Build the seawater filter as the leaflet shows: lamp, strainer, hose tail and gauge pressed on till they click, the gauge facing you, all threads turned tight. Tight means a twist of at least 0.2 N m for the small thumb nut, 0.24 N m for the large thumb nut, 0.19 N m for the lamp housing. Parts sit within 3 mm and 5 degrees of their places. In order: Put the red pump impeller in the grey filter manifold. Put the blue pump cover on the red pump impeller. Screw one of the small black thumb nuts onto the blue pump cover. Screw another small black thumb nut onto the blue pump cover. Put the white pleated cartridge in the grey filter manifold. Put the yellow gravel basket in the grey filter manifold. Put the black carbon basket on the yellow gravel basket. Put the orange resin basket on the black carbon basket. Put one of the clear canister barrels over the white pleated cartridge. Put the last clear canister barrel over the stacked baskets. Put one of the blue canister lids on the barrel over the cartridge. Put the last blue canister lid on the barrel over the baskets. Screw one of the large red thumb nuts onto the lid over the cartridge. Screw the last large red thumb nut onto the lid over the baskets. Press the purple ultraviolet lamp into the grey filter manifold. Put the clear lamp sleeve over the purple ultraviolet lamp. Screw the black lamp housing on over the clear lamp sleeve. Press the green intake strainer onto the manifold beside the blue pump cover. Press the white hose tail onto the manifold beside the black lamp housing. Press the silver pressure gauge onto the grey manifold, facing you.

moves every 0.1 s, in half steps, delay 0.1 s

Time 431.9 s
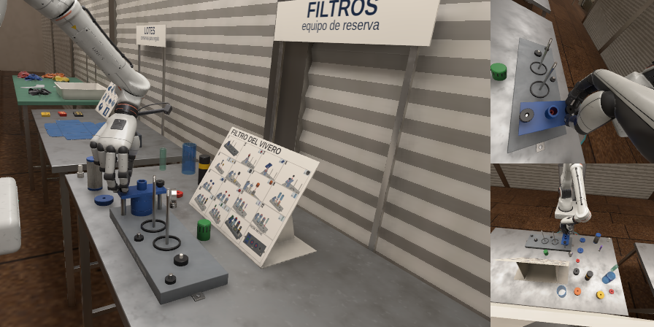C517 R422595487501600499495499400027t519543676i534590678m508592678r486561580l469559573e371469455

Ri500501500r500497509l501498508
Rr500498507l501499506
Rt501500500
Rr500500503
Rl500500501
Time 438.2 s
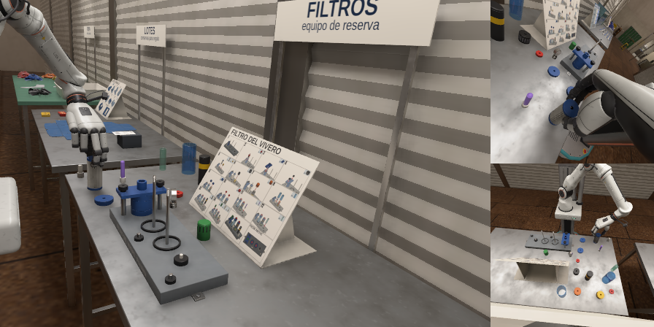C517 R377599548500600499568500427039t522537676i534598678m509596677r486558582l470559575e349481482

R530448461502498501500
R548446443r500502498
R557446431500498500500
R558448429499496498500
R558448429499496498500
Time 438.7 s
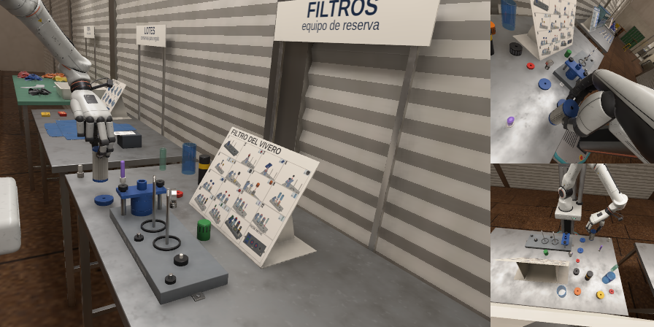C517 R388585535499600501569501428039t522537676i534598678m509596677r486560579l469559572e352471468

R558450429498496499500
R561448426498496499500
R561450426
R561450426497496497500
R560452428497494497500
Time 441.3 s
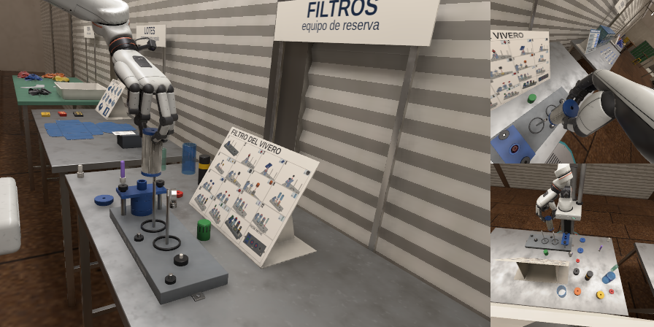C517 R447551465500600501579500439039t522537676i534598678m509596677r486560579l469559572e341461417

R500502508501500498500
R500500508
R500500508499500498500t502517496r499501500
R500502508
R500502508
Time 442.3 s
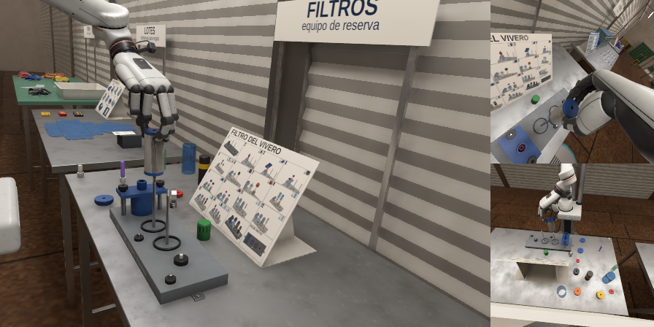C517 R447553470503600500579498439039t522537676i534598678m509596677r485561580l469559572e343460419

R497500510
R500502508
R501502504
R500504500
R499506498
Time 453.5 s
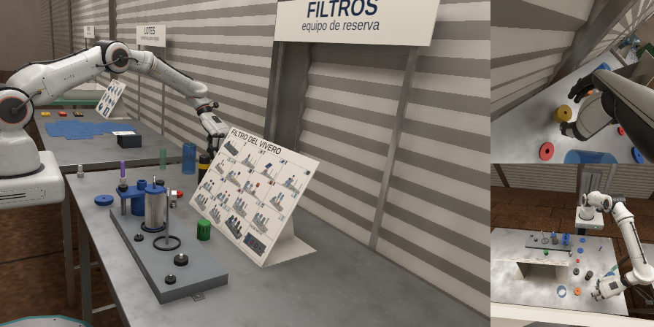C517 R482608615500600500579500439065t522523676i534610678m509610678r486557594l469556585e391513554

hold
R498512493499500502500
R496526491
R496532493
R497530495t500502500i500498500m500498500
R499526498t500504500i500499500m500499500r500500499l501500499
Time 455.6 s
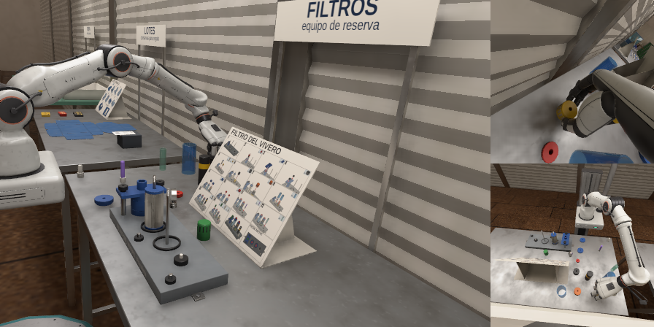C517 R481617614500600500579500439042t522533676i534598678m509596678r486557594l470556585e392516555

Rt500509499i500495499m500499499r500500498l501500499
Rt501516497i499492499m500496498r500500496l501500496
Rt501519496i499491498m500492497r500500496
Rt502517496m500492497r500500496l501501496
Ri499489497m500491497r500500496l501501496
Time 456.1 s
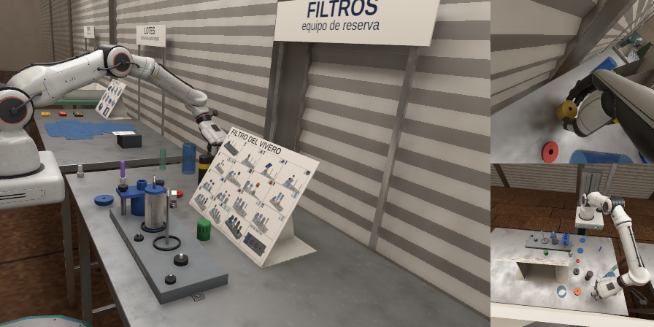C517 R481617614500600500579500439039t521536676i534597678m509595677r486557590l470556581e392516555

Ri499489498r500501496
Rt502517496r500501496l500501497
R499494496i498490498r500501496l500501497
R499472496500502500500
R498446493r500501496l500501497
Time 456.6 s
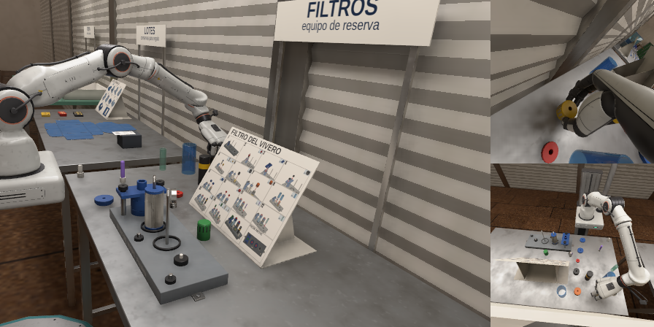C517 R481617614500600500579500439038t522536676i534597678m509594677r486558584l470558576e392516555

R497420482500506500500
R493412465500510500500
R493412446500512500500m500493498r499502498l500501499
R489418430499512502500
R487426415499514502500
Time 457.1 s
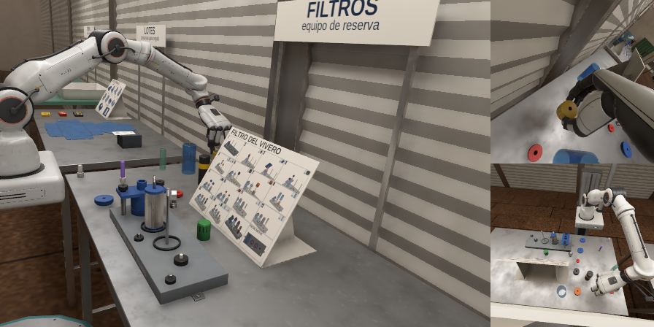C517 R480598608500600500575500434038t522536676i534597678m509594677r486559581l469559573e389503549

R487436409498516501500
R485448406498518501500
R484454404498520501500
R482458397498520501500
R482460395498520501500
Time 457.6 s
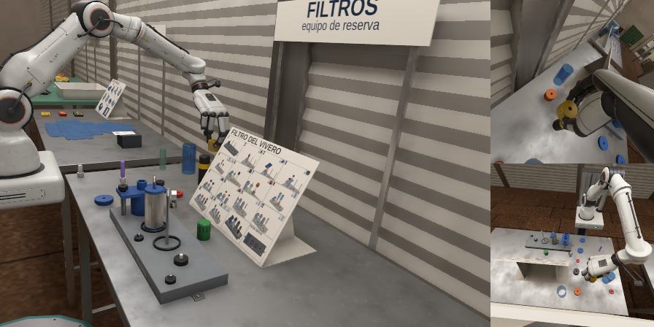C517 R476582584500600501564501423038t522536676i534597678m509594677r486560580l469559573e383485535

R482466395498520501500
R483470393498522501500
R483472393498522501500
R483474393498522501500
R482478395498522501500
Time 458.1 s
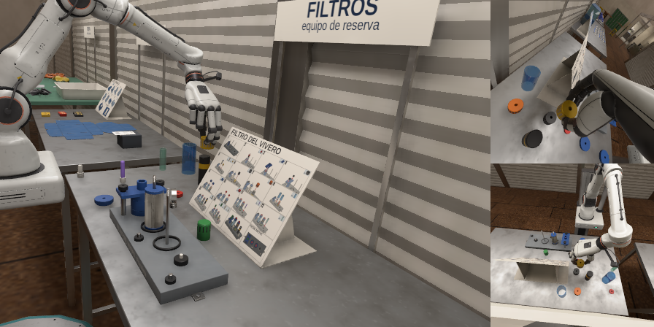C517 R472573556500600501549501413038t522536676i534597678m509594677r486560580l469559573e376473520

R481480393498522501500
R481480393498522501500
R481480393496522501500
R483482393496522501500
R483484393498522501500
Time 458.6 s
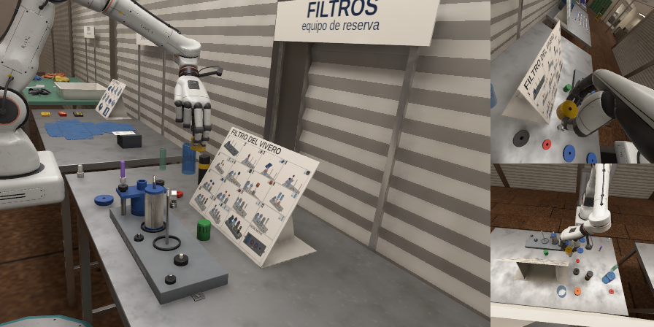C517 R467568528500600501531501405038t522536676i534597678m509594677r486560580l469559573e369467507

R481484393498522501500
R481486393498522501500
R481488393498522501500
R481488393498520501500
R481490393496518501500
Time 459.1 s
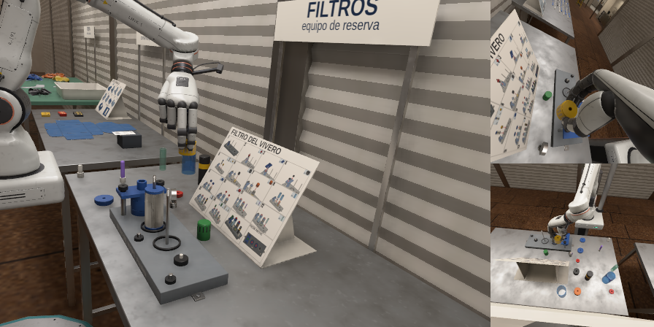C517 R462564499500600502511502401038t522536676i534597678m509594677r486560580l469559573e363463498

R481492393496518499500
R483494393498516499500
R483498393498516501500
R481504399496514501500
R484510410496512499500
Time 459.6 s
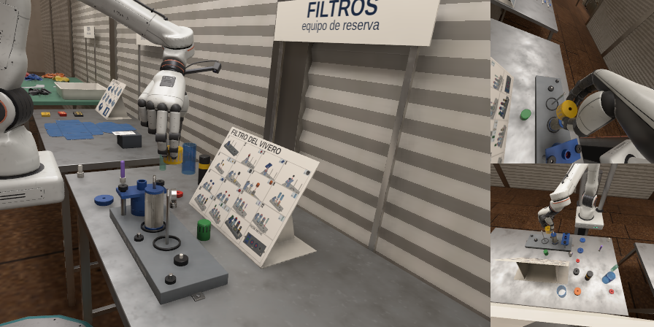C517 R457562470500600502495502400038t522536676i534597678m509594677r486560580l469559573e358462492

R486516425498510499500
R489524443498506501500
R494526463496504501500
R497524480
R498514493498502499500
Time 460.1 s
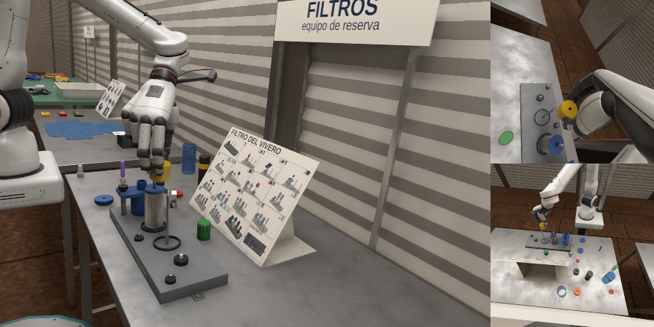C517 R454567452500600501488501401038t522536676i534597678m509594677r486560580l469559573e359462489

hold
hold
hold
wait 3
R499500502
R499500504
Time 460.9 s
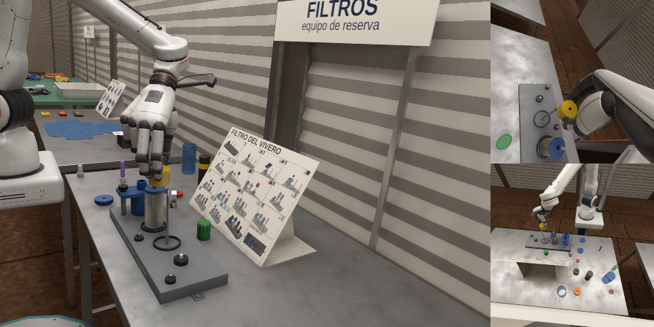C517 R454569451500600500487500401038t522536676i534597678m509594677r486560580l469559573e360462489

hold
hold
hold
R502498501
R506500500
R509502498
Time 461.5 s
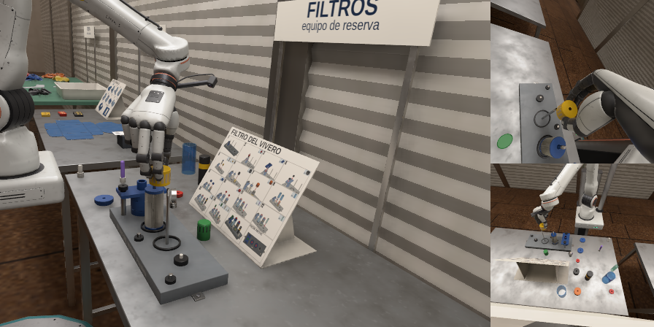C517 R455569452500600500487500401038t522536676i534597678m509594677r486560580l469559573e360462489

R509502498498500499500
R510500501499500498500
R510500501
R510500501
R510500501
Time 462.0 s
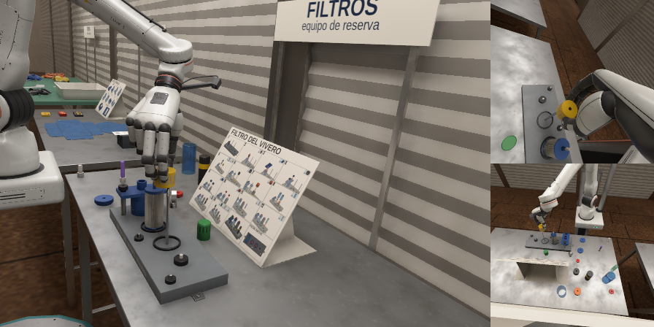C517 R458570452501600500487500401038t522536676i534597678m509594677r486560580l469559573e363463489

R508502500499500498500
R509502498
R506502500
R502502499
R497504497
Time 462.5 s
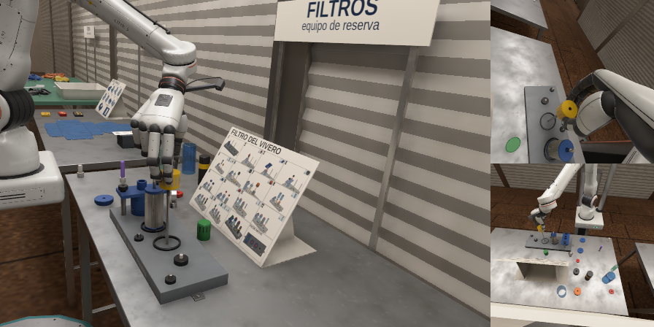C517 R460571452501600499487499401038t522536676i534597678m509594677r486560580l469559573e365464489

R495506496
R497504497
R498502499
R498502499
R498506501
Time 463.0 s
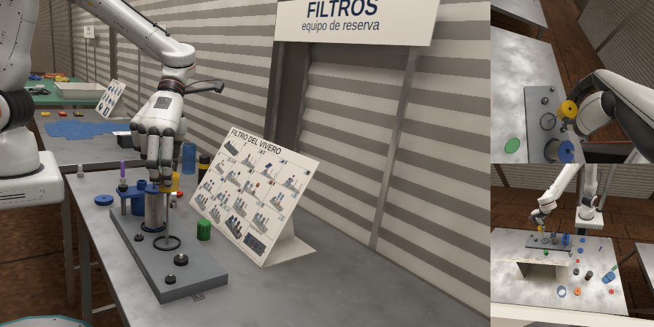C517 R460573451502600499487499401038t522536676i534597678m509594677r486560580l469559573e365464489

R499508502
R499506502
R498502499
R498500499
hold
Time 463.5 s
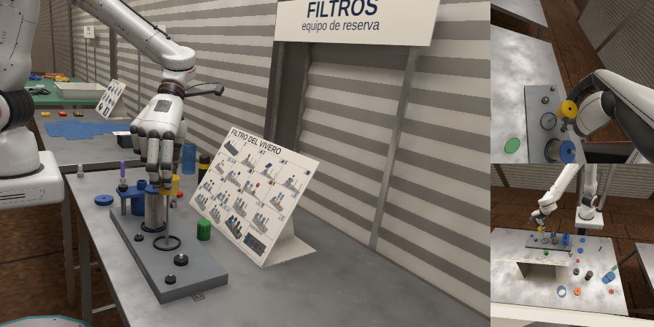C517 R460574451502600499487499401038t522536676i534597678m509594677r486560580l469559573e366464489

hold
R498518501
R498540501
R498558501
R499564502
R498568501
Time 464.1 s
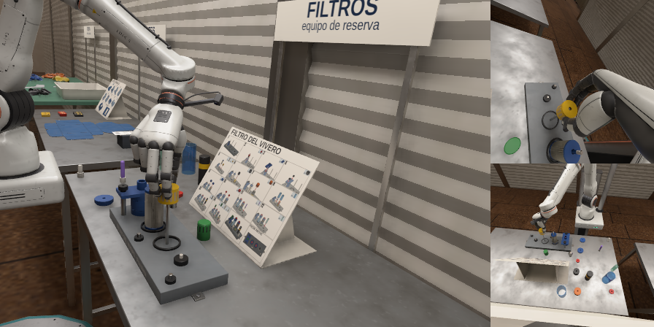C517 R460582451501600499487499401038t522536676i534597678m509594677r486560580l469559573e370465489

R498568501
R498566501
R498566501500500500500
R498558501
R498548501
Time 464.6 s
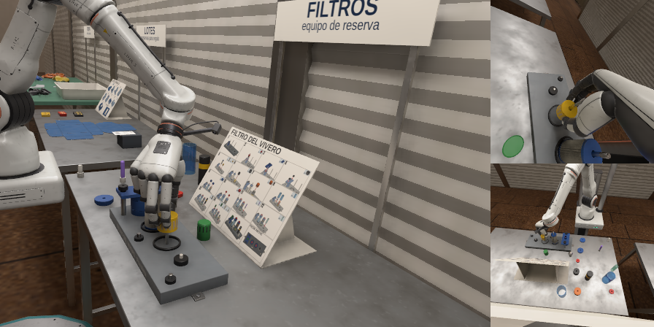C517 R460601451501600499487499401038t522536676i534597678m509594677r486560580l469559573e381470489

R498536501
R498526501
R498512501
hold
hold
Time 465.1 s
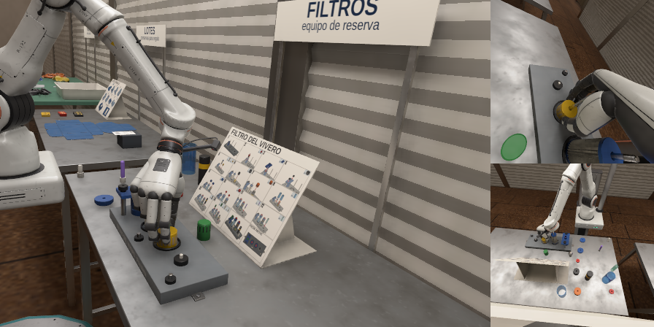C517 R460610451501600499487499401038t522536676i534597678m509594677r486560580l469559573e386473488

R498498499
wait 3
Rt501514497i499490498m499494499r500501499
Rt500506499i500496499m500498499
Rt500499500i500501500m500501500r500499500
Rt500499500r500499500
Rt500498500i499502500m500502500
Rt500498500i500502500m500502500
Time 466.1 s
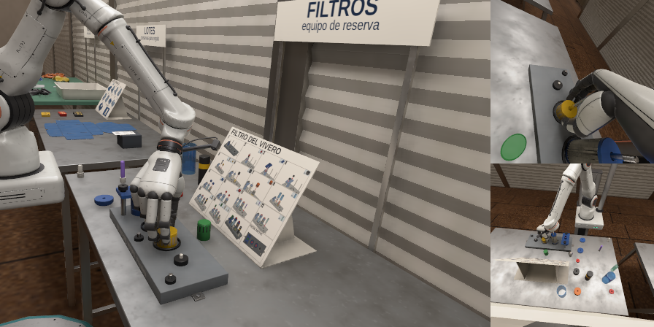C517 R460610451501600499487499401043t522534676i534599678m509596678r486559580l469559573e386473488

Rt500496500i500504500m500505500r500500501l500500501
Rt500492500i500508500m500510500r500497504l500500504
Rt500494500m500509500r500498508l501497507
Ri500504500r500499506l502495506
Rt500499500m500502500r500500504l501498506
Rr500500503l501499505
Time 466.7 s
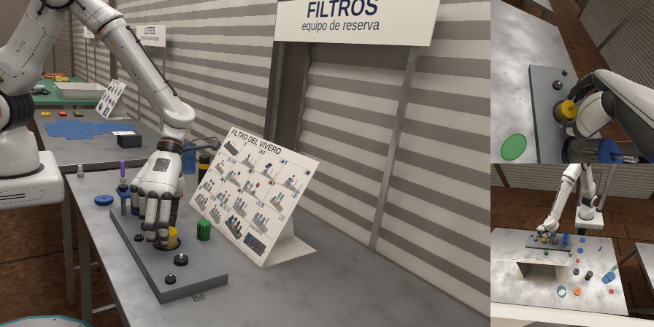C517 R460610451501600499487499401059t522527676i534607678m509606678r486557587l470556580e386473488

Rr500500503
Rr500500503
Rr500500503l500500501
Rr500500503l500500501
hold
R499498502
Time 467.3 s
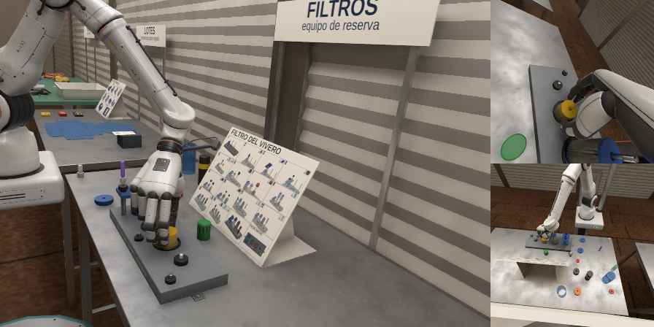C517 R460610451501600499487499401060t522526676i534607678m509607678r486557593l470555585e386473488

R499480502
R498454501
R498424501
R498406499
R500396500
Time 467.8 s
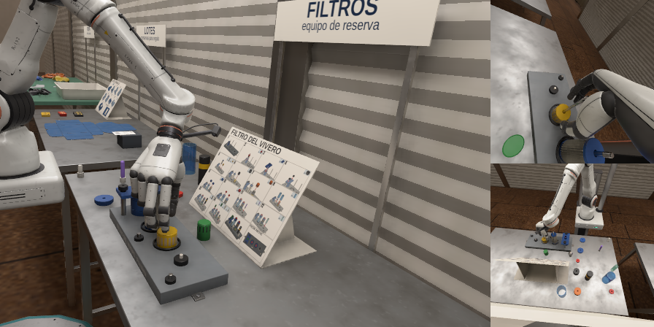C517 R460598451502600499487499401060t522526676i534607678m509607678r486557593l470555585e380469489

R499390502
R495398517
R491408539t500498500i500501500m500502500
R485434568t500497500i500503500m500503500
R480462590
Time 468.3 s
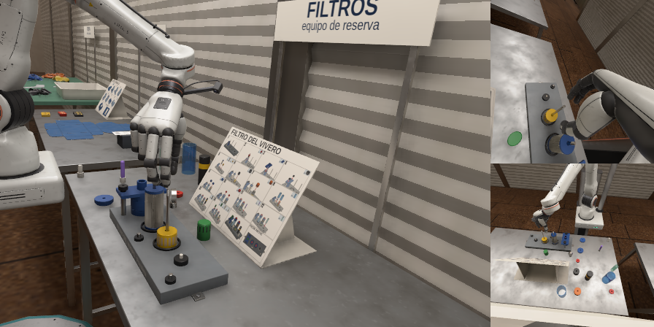C517 R458571457502600499487499401061t522525676i534608678m509608678r486557593l470555585e365463490

R479482604
R477494608
R481504609503502503500
R486510608503506503500
R496518607503514503500
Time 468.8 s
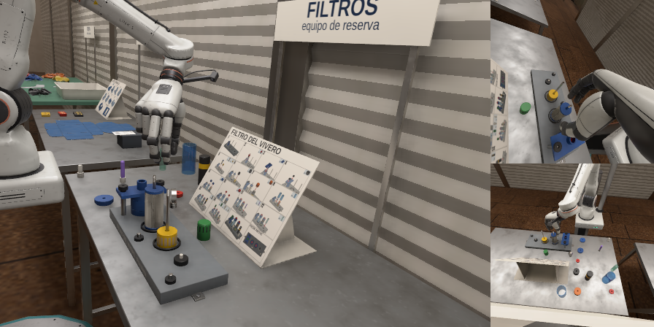C517 R453569485502600498485499401065t522523676i534610678m509610678r486557593l470555585e361463495

R503528605504520501500
R512536603504524501500
R516540602504526501500
R522546598504528501500
R527548593504530501500
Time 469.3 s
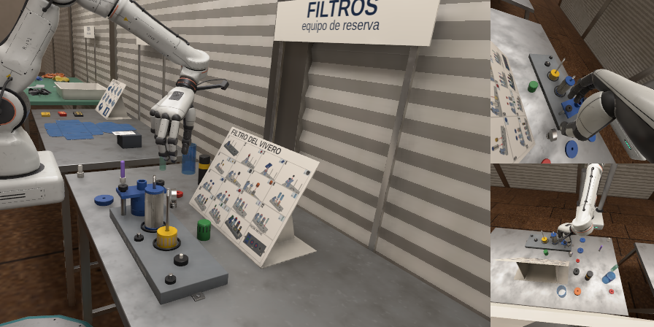C517 R456577513501600498465499406065t522523676i534610678m509610678r486557593l470555585e375469506

R532552592504530501500
R535556587504530501500
R537558583504530499500
R537560581504528499500
R534560578504524499500
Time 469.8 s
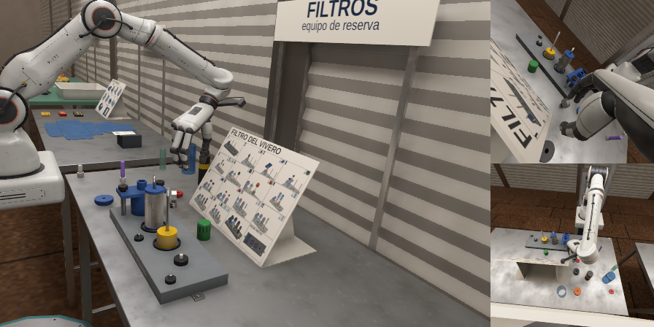C517 R465591538500600498440499420065t522523676i534610678m509610678r486557593l470555585e396487521

R532558571502520499500
R527554560503516497500
R520550545505512497500
R513540527505508497500
R506530514
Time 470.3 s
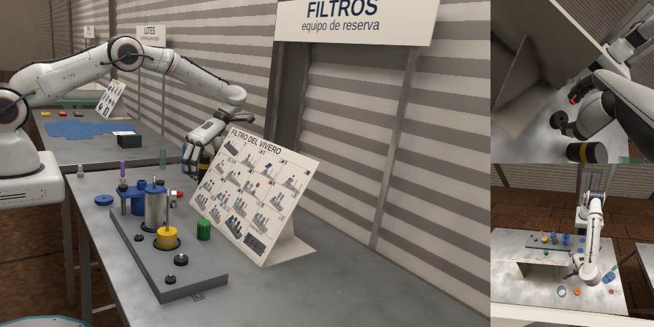C517 R472606554499600499427499431065t522523676i534610678m509610678r486557593l470555585e408509531

R503516505502502499500
R499506502
R501500498
hold
hold
hold
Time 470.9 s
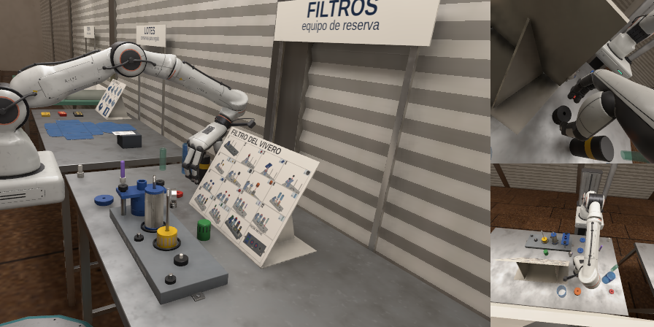C517 R473609555500600500426500432065t522523676i534610678m509610678r486557593l470555585e410512532

hold
R502510501
R506524502
R504532501
R500530500501500498500t500502500i500498500m500498500
R498524499t500505500i500497500l500500499
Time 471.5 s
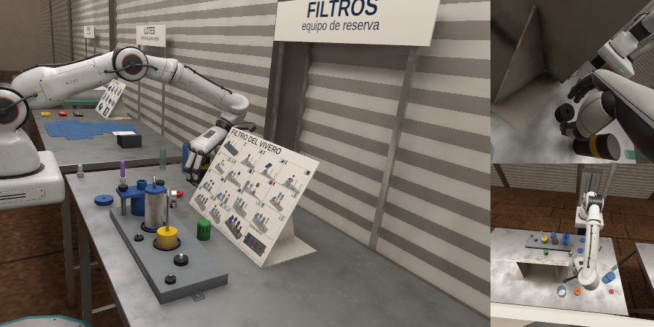C517 R474613556499600500426499432065t522523676i534610678m509610678r486557593l470555585e411516533

R496516499t500502500i500498500l501500500
R499506498t500505500i500497500m500498500r500500499l501500499
Rt500499500i500500499m500499500r500500501l501500500
hold
Rt499503500i500495500m500496500
Ri500496500
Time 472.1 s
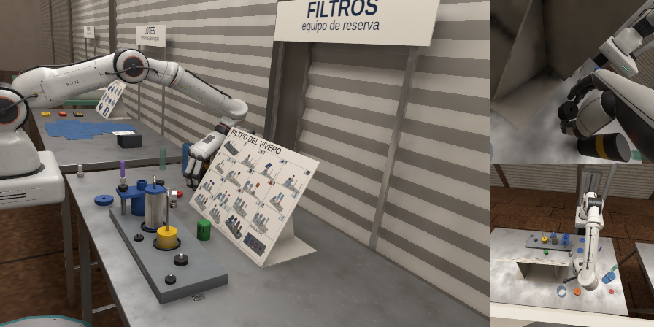C517 R474617556500600500426500432059t522527676i534607677m509607678r486557594l470555584e412517533

Rt500504500m500496500
Rt500504500i500496500m500496500
Rm500496500
Rt500503500i500496500m500496500
Rt500504500i500496500m500496500
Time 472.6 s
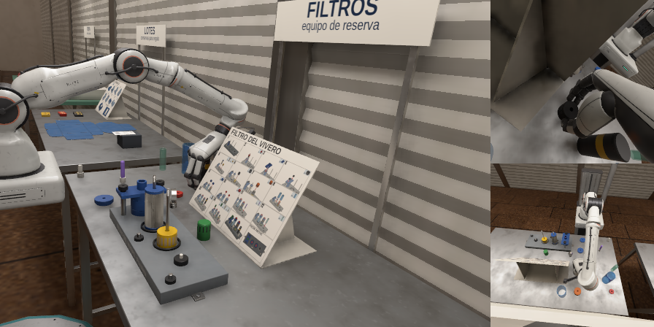C517 R474617556500600500426500432047t521532676i534600678m509600678r486557594l470555584e412517533

Rt500504500i500496500m500496500
Rt500499500i500496500m500501500
Rt500506499i499498500m500498499r500500499l500500499
Rt501513497i499496499m500495498r500500496l500500497
Rt502520495i499493498m500491497l501500496
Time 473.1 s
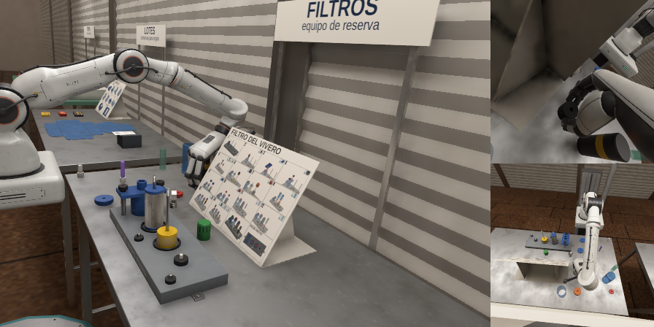C517 R474617556500600500426500432043t521534677i534597678m509598677r486557594l470555584e412517533

Rt502518496r500500496l501501496
Ri499491498m500491498r500500496l501501496
Rr499500496
Rr499501496l500501497
Rt501517496r500501496l500501497
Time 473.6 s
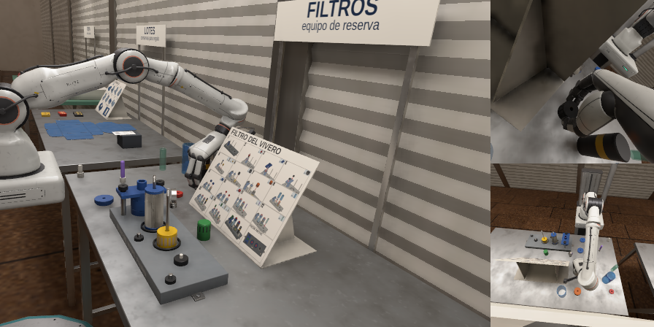C517 R474617556500600500426500432040t522536676i534597678m509597678r486557587l470556578e412517533

R499486498
R499462498500498500500r500501496l500501497
R493436490500494500500
R481418478500492500500
R471412465500490500500r499502498l500501498
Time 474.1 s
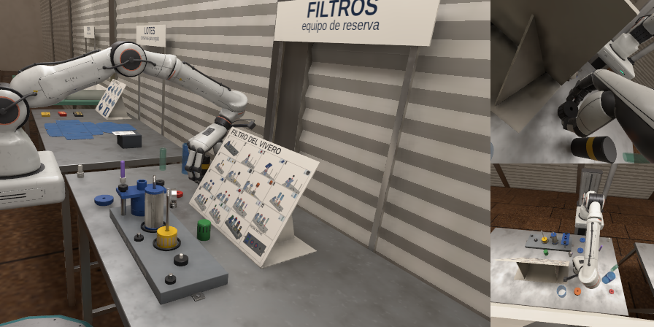C517 R473608555500600500428501430040t522536676i534597678m509597678r486558581l469558574e410512532

R460416451499486502500
R452424441499484502500
R446432433498484501500m499491497r500502499
R441440429498482501500
R440444427497482503500
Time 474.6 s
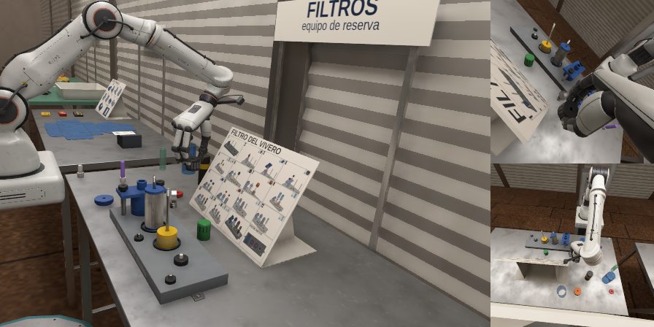C517 R462588541501600502439502421040t522536676i534597678m509597678r486560579l469559572e396487522

R439448422497482503500
R439456422495480503500
R440458420495478503500
R443458417498478501500
R450460413498480501500
